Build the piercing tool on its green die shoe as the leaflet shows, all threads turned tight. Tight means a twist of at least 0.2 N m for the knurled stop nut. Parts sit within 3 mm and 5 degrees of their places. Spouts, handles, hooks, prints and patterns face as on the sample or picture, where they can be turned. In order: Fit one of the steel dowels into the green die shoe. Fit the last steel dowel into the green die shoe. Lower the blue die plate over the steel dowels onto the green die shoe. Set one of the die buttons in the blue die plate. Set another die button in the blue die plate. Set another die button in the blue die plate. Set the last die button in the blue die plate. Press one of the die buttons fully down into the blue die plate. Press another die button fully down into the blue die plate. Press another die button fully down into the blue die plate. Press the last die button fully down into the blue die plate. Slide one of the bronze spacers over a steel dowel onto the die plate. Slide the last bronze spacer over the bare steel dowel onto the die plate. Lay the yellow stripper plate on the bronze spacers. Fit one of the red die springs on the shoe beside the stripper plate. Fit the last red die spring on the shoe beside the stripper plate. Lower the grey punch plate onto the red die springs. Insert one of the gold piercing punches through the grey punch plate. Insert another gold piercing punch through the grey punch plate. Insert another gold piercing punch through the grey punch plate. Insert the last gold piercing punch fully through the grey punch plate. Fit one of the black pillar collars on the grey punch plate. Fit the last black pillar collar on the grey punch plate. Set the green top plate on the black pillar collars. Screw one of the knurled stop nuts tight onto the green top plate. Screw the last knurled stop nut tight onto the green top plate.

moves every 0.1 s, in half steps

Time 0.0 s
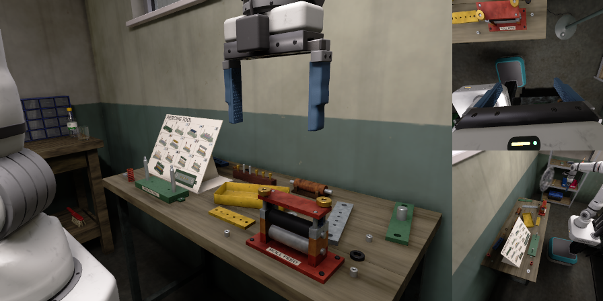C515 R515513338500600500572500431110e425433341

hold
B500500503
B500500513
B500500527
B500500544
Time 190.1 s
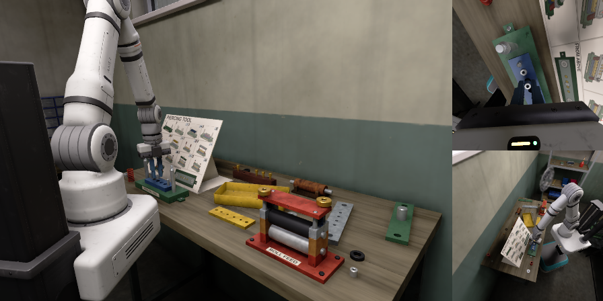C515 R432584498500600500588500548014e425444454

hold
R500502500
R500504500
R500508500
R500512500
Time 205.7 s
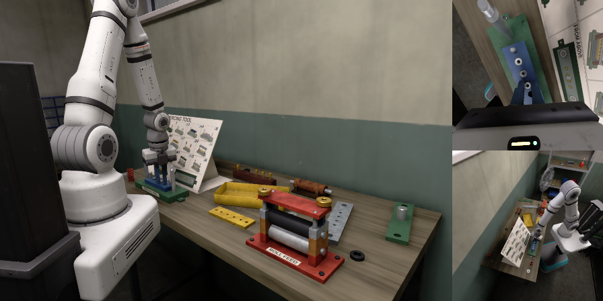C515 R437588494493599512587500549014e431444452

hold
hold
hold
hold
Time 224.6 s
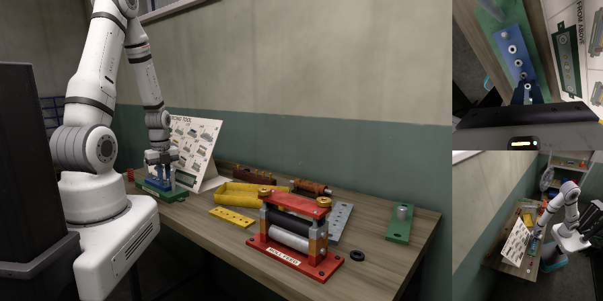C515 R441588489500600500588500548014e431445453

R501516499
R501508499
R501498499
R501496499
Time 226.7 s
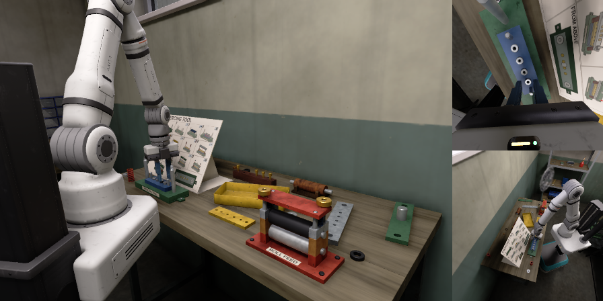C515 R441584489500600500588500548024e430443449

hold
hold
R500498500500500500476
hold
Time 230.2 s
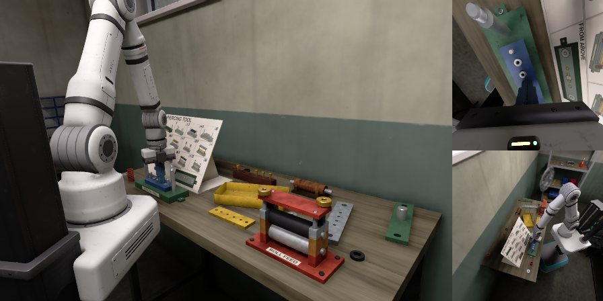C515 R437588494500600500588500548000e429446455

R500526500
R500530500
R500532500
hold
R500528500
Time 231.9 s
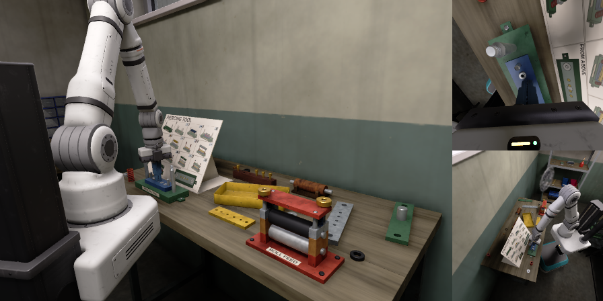C515 R432588499500600500588500548000e426447457

hold
hold
R501498501
R500488500
R500480500
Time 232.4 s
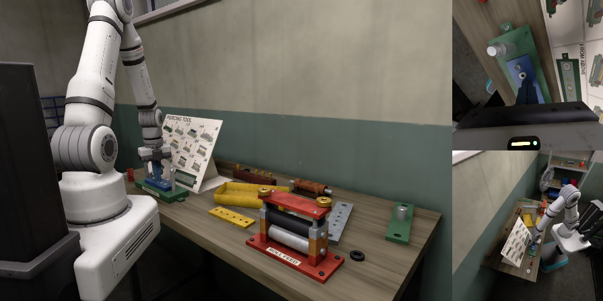C515 R432587499500600500588500548000e426446456

R501484499
R499494501
R484498518
R471500531
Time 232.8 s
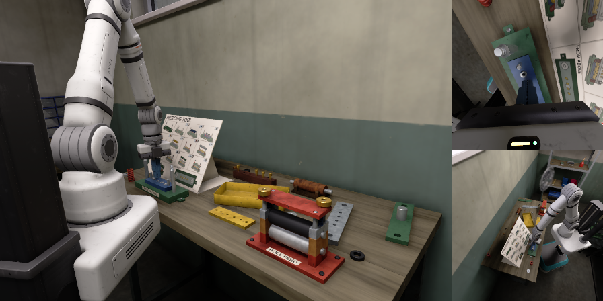C515 R431585500500600500588500548000e425445455

R477510522
R493518507
R500518500
R500518500
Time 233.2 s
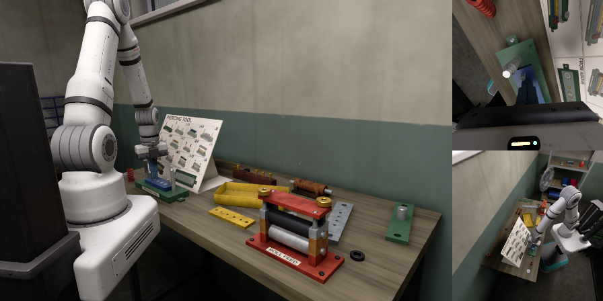C515 R428587503500600500588500548000e423447458

R500522500
R500524500
R501524499
R501526499
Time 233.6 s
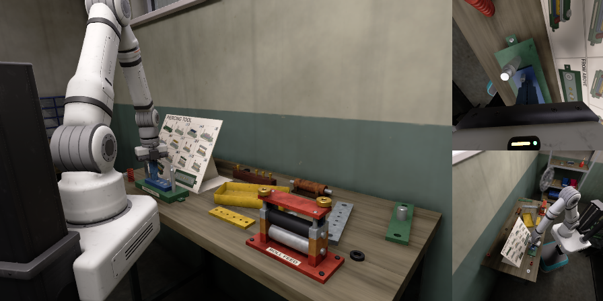C515 R428588503500600501588500548000e424448460

R500530500
R500532500
R500534500
R500528500
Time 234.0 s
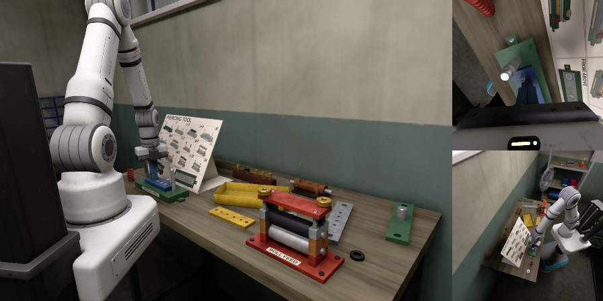C515 R428588503500600501588500548000e424448460

R501506499
R501478499
R501448499
R500434497
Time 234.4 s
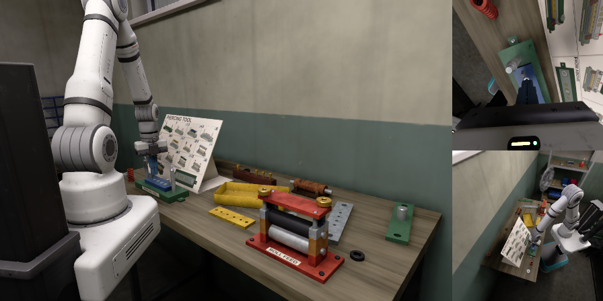C515 R428581503500600500588500548000e423445455

R499458499
R499486501
hold
hold
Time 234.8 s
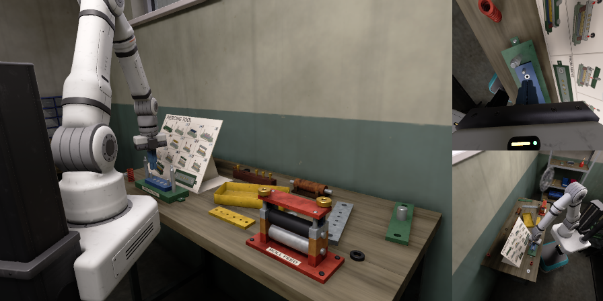C515 R428578503500600500588500548000e423443450

R513480507501500499533
R527458515500502500500
R540434521500506500500
R551420528500510500500
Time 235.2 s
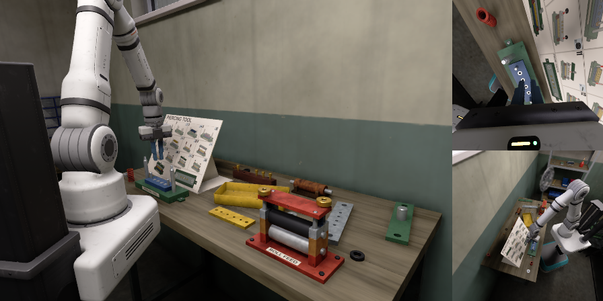C515 R435567506500600500589500546017e424441445

R556412533500512500500
R558410535500512500500
R559412536500512500500
R562414539500514500500
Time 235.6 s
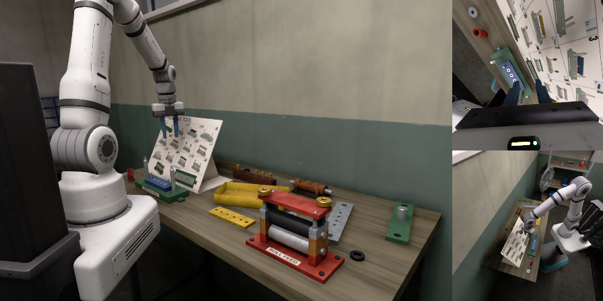C515 R447548514499600501593500538033e426438439

R567420543499514499500
R571426547499514499500
R577436552500514500500
R581446557501514499500
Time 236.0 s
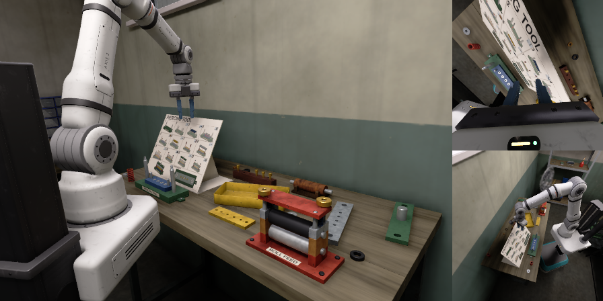C515 R463532524499600500596501528033e431440442

R586464561501514499500
R587484565500514500500
R586514563500512500500
R583542558500512500500
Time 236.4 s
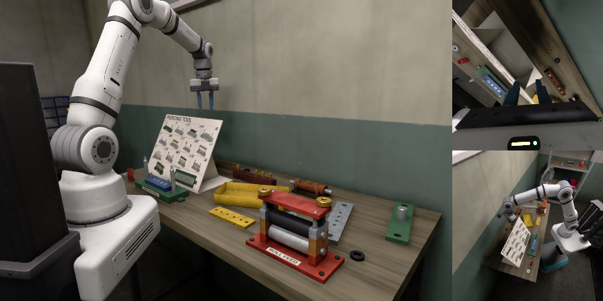C515 R481531538499600500598501518033e441448455

R571568547501514499500
R559586539501514499500
R549598532501512499500
R543604527501512499500
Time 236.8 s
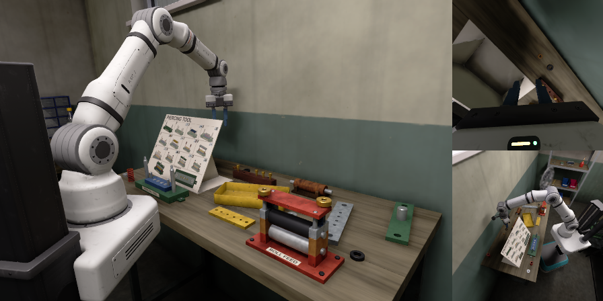C515 R494550546499600500600501508033e451460467

R539606523501512499500
R536606520500510500500
R533604520500510500500
R532602519501510499500
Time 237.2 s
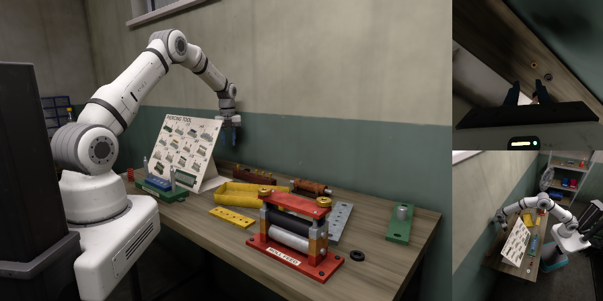C515 R502573550499600500600501500033e458473477

R527590515501508499500
R523574511
R516550507500502500500
R507530504
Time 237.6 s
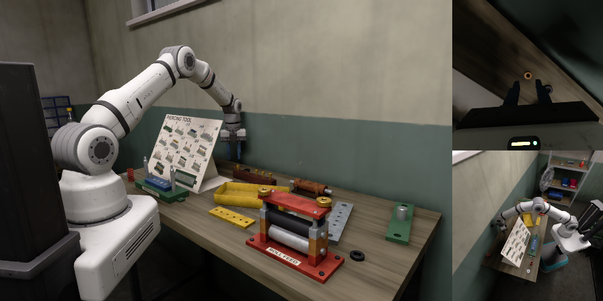C515 R506587553500600500600500497033e463484482

R501512501
R501502501
hold
hold
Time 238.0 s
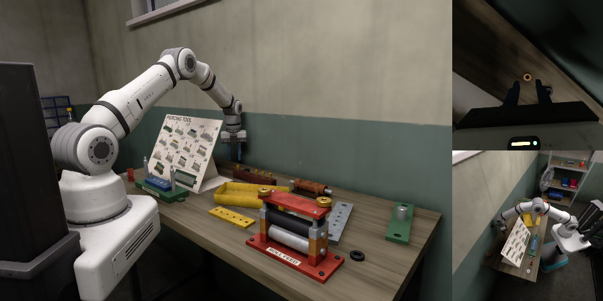C515 R506588553500600500600500497033e464485483

R500514503
R500528506
R500536506
R500534503
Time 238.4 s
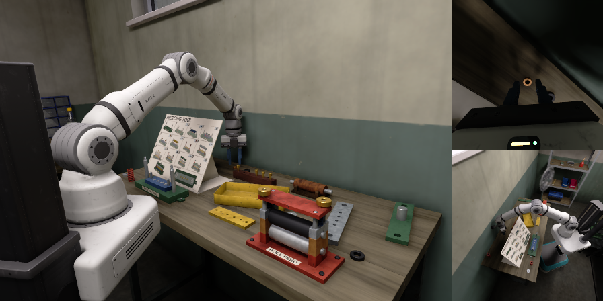C515 R506594554500600500600500497033e465489484

R499528499
R499520499
R500510500
hold
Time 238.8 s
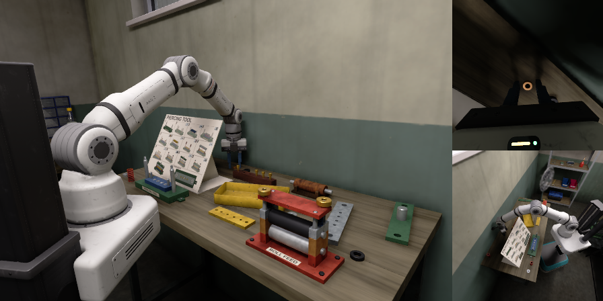C515 R506597554500600500600500497033e465491485

hold
hold
R500500500500500500467
hold
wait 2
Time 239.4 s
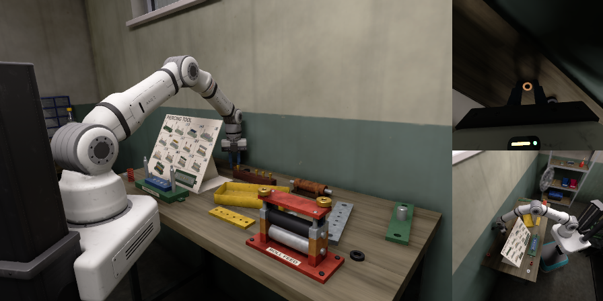C515 R506597554500600500600500497020e465491485

hold
hold
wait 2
R496478496
R490454493
